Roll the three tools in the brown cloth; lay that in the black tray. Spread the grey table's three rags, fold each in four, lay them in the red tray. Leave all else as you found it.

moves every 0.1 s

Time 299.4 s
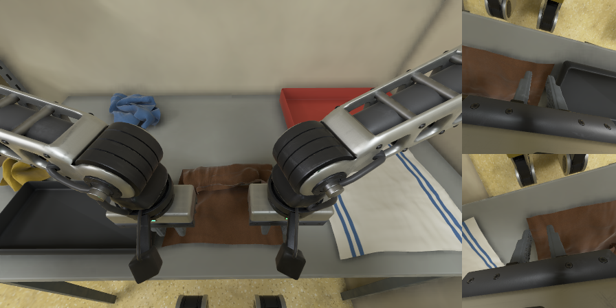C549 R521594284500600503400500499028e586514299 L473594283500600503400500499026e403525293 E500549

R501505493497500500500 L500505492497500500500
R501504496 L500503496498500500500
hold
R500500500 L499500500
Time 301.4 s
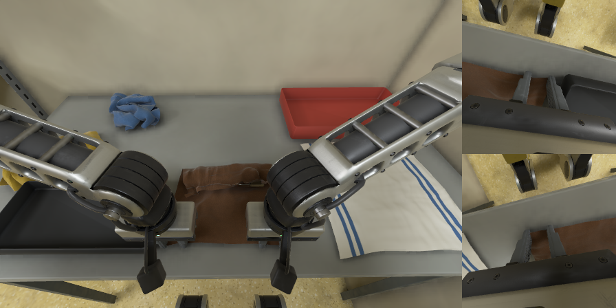C549 R520604281500600501400500499028e583520301 L472604281500600500400500499029e403531294 E500549

hold
hold
R498503500499500500497 L501503500
R497503500499500500490 L503503500499500500490
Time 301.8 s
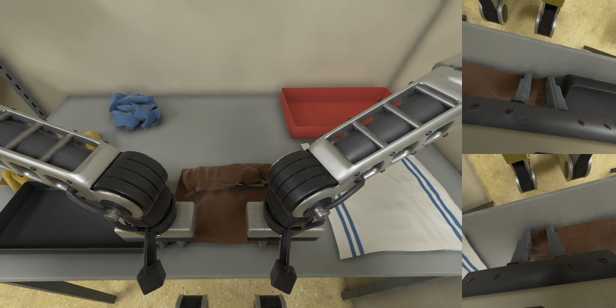C549 R520604281500600500400500499025e583520302 L472604281500600501400500499026e403531294 E500549

R496503500 L504503501499500500490
R497503500500500500492 L504503501500500500494
R496503500 L504502500
R496503500500500500496 L504502500500500500496
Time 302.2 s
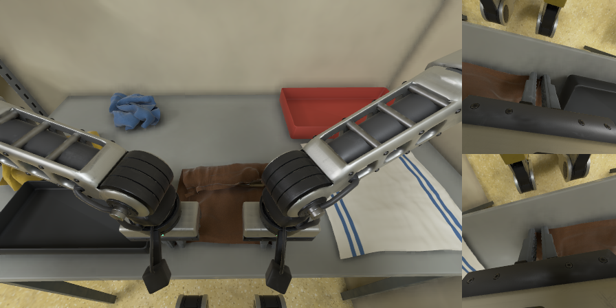C549 R518604281500600500400500499010e581520302 L473604281500600501400500499010e405532295 E500549

R496503500 L504502500
R497503500499500500503 L503502500499500500503
R498503500 L502502500
hold
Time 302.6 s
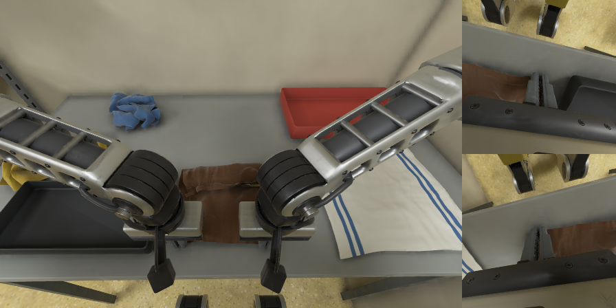C549 R517604281500600500400500499005e580520303 L475604281500600500400500499004e406532296 E500549

hold
R500503500500500500495 L501502500500500500495
hold
L500502500
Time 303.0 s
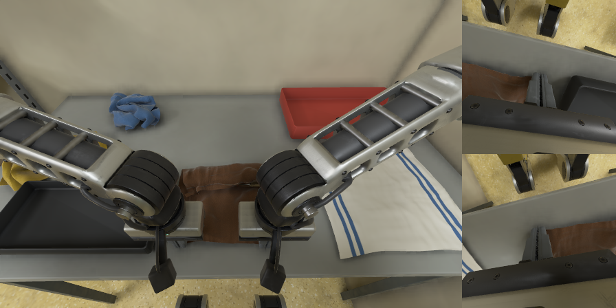C549 R517604281500600500400500499002e580520303 L475604281500600500400500499002e407532296 E500549

hold
hold
R500502500
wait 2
R500498502 L500497502
R500493504 L500492504
R500488507 L500488506
R500485508 L501485507
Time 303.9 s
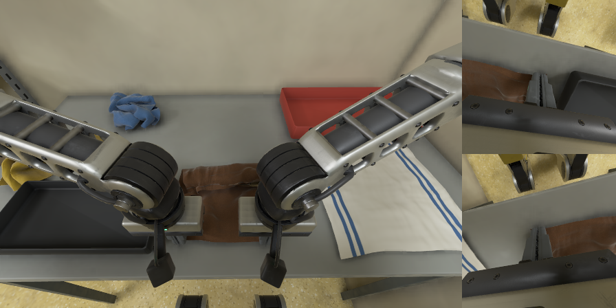C549 R517601282500600500400500499002e581518302 L475601282500600500400500499002e406530295 E500549

R500485509 L501484509
R500485511 L501484510
R500484513499500500500 L501485512499500500500
R500484515498500500500 L501484514498500500500
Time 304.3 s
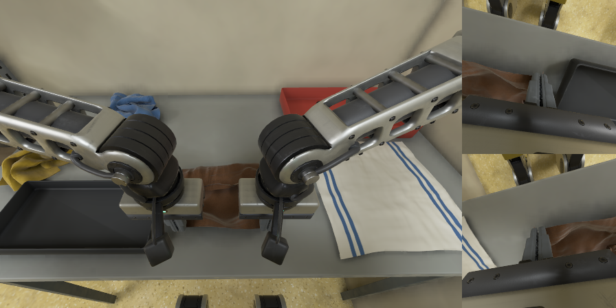C549 R517594287500600500400500499002e583514300 L475594286500600500400500499002e405526295 E500549

R501484518497500500500 L501484516497500500500e497488498
R502485520496500500500 L501485517496500500500
R502486521495500500500 L501487519495500500500
R501488522495500500500 L501488520495500500500
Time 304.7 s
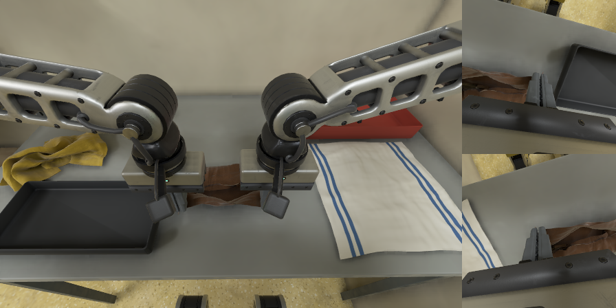C549 R518588295500600494400500499002e587513298 L476588294500600494400500499002e404522294 E500549

R500491523495500500500 L500491521495500500500
R500493523494500500500 L500493522495500500500
R500494523494500500500e495501502 L500495523494500500500
R500495523493500500500e494502503 L500495524493500500500
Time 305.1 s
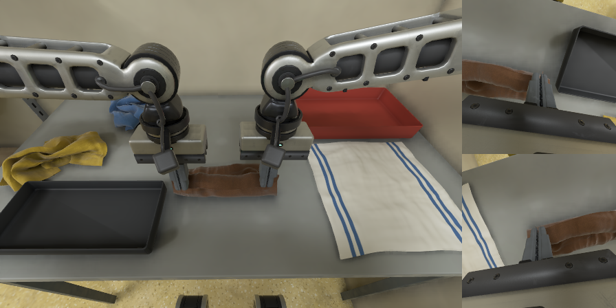C549 R517584305500599485400500499002e586513299 L476584303500599486400500499002e406522295 E500549

R500497524493500500500e491505505 L500496524492500500500
R499499524493500500500 L500498524492500500500
R500501522492500500500 L500501523492500500500
R500503521492500500500 L500503521492500500500
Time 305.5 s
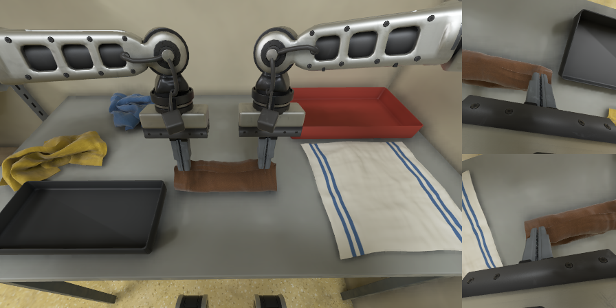C549 R517583315500597474400500499002e582516301 L476583313500596474400500499002e410524298 E500549

R500507521491500500500 L500506521492500500500
R500509520491500500500 L500509520492500500500
R500510519492500500500 L500511519492500500500
R500510518493500500500 L500511517492500500500
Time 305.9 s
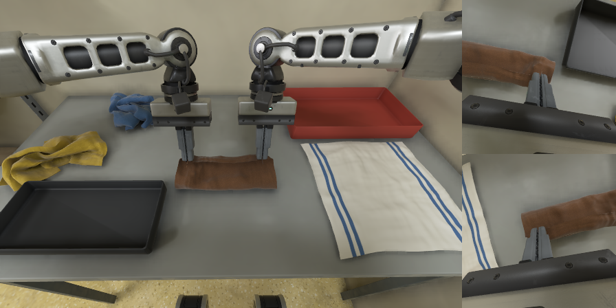C549 R517587323500592461400500499002e575522304 L476587322500592462400500499002e417528301 E500549

R500511516493500500500 L500511516493500500500
R500513515493500500500 L500513515494500500500
R500514514494500499500 L499514514494500500500
R500515513495500499500 L500514513494500500500
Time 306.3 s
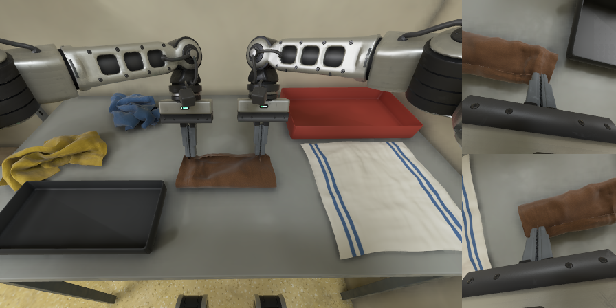C549 R517592330500588452400500499002e567528306 L475592328501588452400500499002e425532304 E500549

R500513511496500500500 L500513511495500500500
R500510508496500500500 L500510508497500500500
R500506504 L500506505
L500502502500500500500
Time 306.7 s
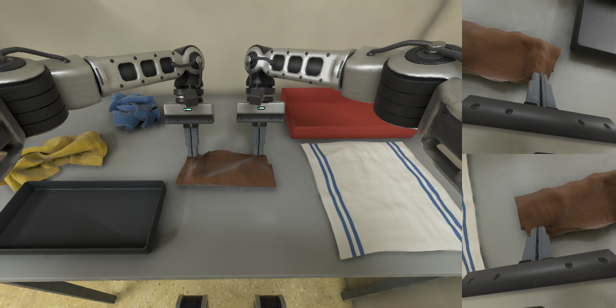C549 R517596333500585447400500499002e560533307 L475596332501585448400501499002e431536305 E500549

hold
hold
R500500502 L499501502
R501501504 L499502504
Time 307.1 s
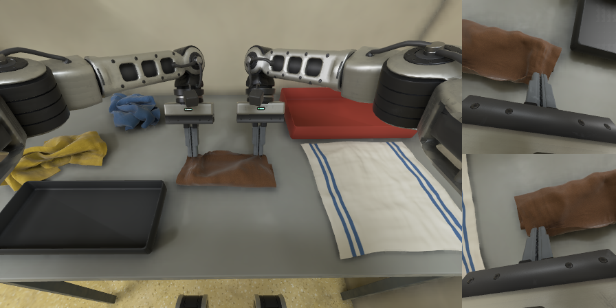C549 R517596334501585447400500499002e559533307 L475596332501585448400500499002e432536305 E500549

R501503505 L499503505
R501504506 L499503505
R501504506 L500503505
R500504505 L500504505
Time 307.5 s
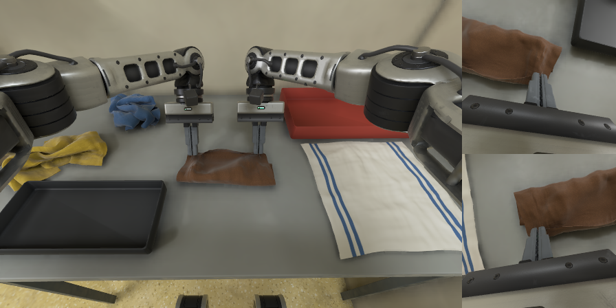C549 R518598336500585447400500499002e557535307 L475597334501585447400500499002e434537305 E500549

R500506504 L499506505
R500508503 L500508504
R500508503 L500509502
R500507503 L500508502
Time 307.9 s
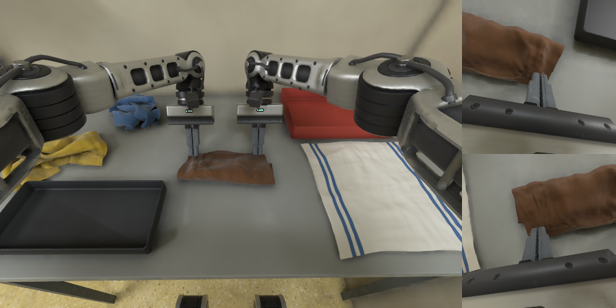C549 R518601337501585447400500499002e554537307 L475600336501585447400500499002e436539305 E500549

R500505501
R500502500
hold
L500500500
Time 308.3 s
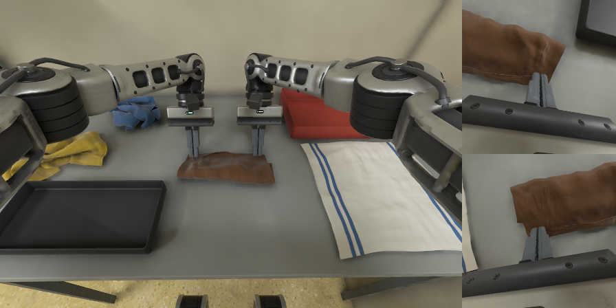C549 R518602338501585447400500499002e553538306 L475601336501585448400500499002e437539305 E500549

R500500500500500500510 L500500500499500500510
R500500501
L501500501
hold
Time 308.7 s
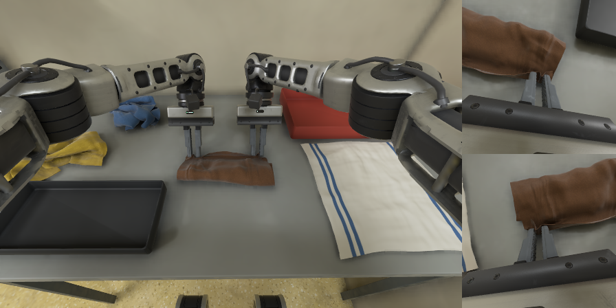C549 R518602338501585447400500499012e552538306 L475601336501585447400500499012e438539305 E500549

R500500500500500500510 L500500500500500500510
L500500500
R500499501500500500503 L500499501501500500504
R500496503501500500500 L500496503502499501500
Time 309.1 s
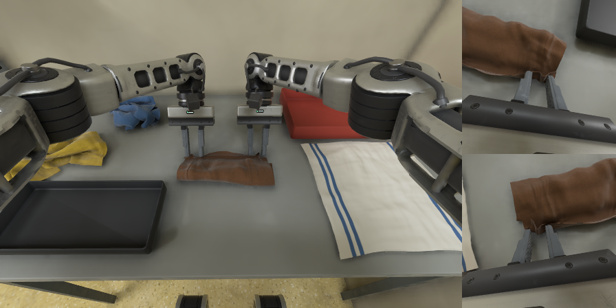C549 R518602338501585447400500499025e552538306 L475601336501585448400500499026e438539305 E500549

R501493504503500500500 L499493504503498501500
R501490505506500500500 L500490505505498501500
R502488505507500500503 L500487505507497502504
R502486505507500500500 L500486505508496502500
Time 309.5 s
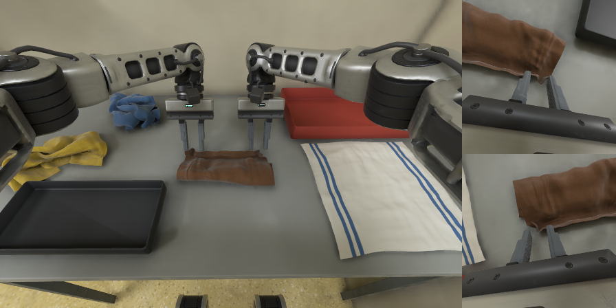C549 R518597340501589454400500499028e556534307 L475597339500589455400498495030e435536305 E500549

R502487504507500500500 L500488504507495502504
R504489502507500500500 L500490502506494503500e489486498
R506490500506500501500 L501491500506493503506
R508490499505500501500e518486498 L502491499505491503500
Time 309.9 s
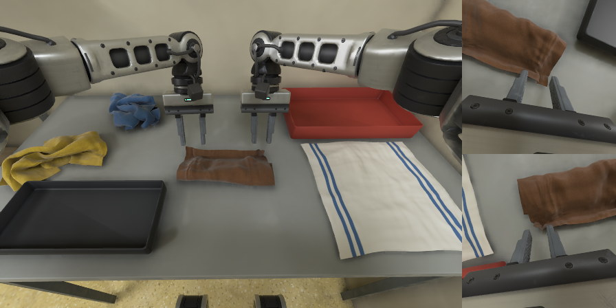C549 R520592341500593463400500499028e564528307 L475592339501593463401495485040e430530305 E500549

R510491499505500500500 L503492498505490504506
R512491498505500500500 L503493497505489504500
R514492497505500500500 L505492497505488504506
R515491497505500500500 L505492497505486504500
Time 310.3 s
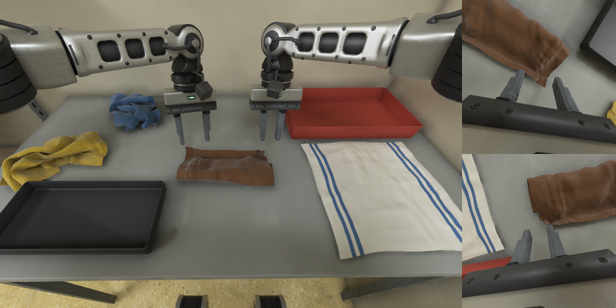C549 R525589340500596471400500499028e572523305 L477589338500596470406491468052e426527304 E500549

R516492497504500500500 L506493497504485504507
R517492498504500500500 L506494497504485504500
R518493497504500500500 L507495496504485504506
R518493497504500500500 L507495496505485504500
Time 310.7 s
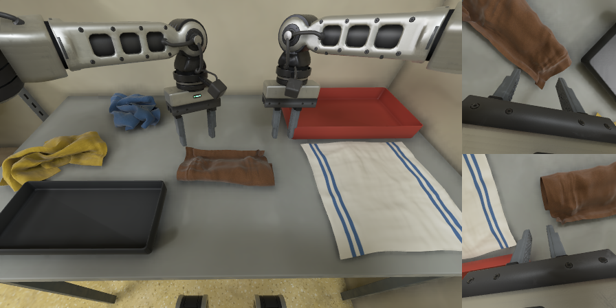C549 R533585339500597477400500499028e582520302 L480587336501597477416488447065e425524303 E500549

R517494497504500500500 L506496496504485504505
R517495497504500500500 L506497496504485503500
R516495497504500500500 L507498496504485503505
R516496497504500500500 L508499495504485502500
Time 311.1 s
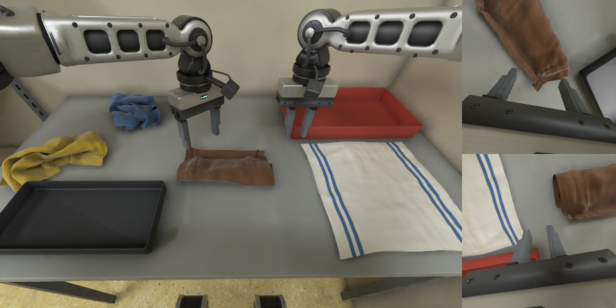C549 R540583338500599483400500499028e590517298 L483585335500599483430488429075e424521303 E500549

R516496497504500500500e515493490 L508501495504485502506
R517497497504500500500 L508501495504484502500
R517497497504500500500 L510501494504484502505
R518497496504500500500 L511501493504483502500
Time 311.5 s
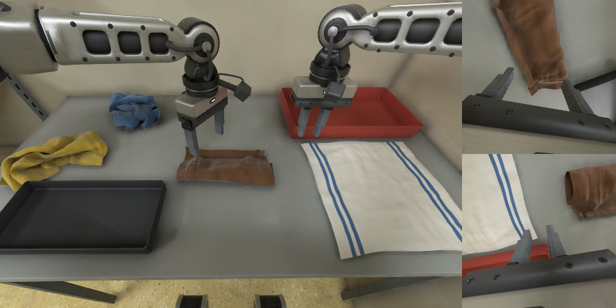C549 R547582336500599489400500499028e597515293 L486586332501599489449491414086e424519303 E500549

R518497496504500500500 L511502493504483502504e505491500
R518497496504500500500 L511503493503483502500
R517497496503500500500 L511502493503483501505
R516498496503500499500 L511503493503484501500
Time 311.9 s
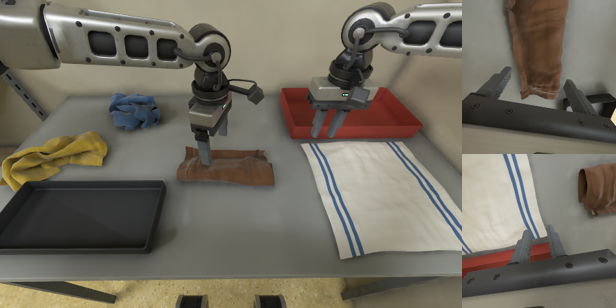C549 R554580335500600494400500499028e604515287 L491587329500600494472495404095e427517303 E500549

R516498496503500499500 L510502493503485501503
R515498497503500500500 L510502494503486500500
R513498497503500500500 L509501495503488500500
R510498498502500500500 L507501496503490500500
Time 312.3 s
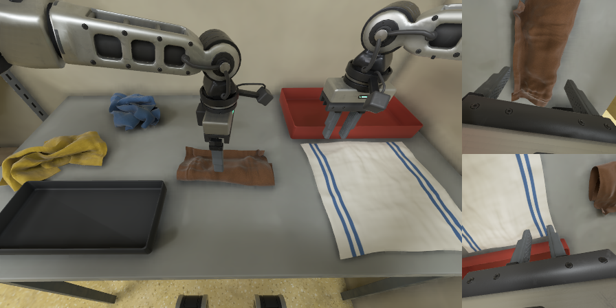C549 R560580333500600499400500499028e609515283 L495587327500600499491499400098e429515303 E500549

R508499498502500500500 L506501496502492500500
R505499499 L503501498501495500500
L501501499500498500503
R500500500
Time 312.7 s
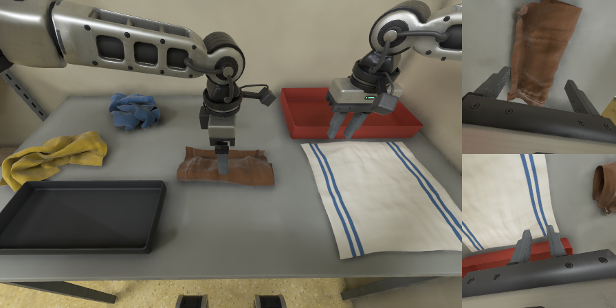C549 R562579333500600500400500499028e611515280 L496588326500600500498500400101e430515303 E500549

L500500500
hold
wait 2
L501505500
L501509499500500500497
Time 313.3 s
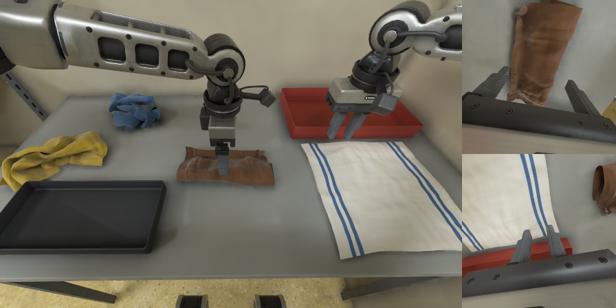C549 R562579333500600500400500499028e611515281 L496589326500600500497500400100e430515304 E500549

L501513498
L502515498
L502517498
L502517499
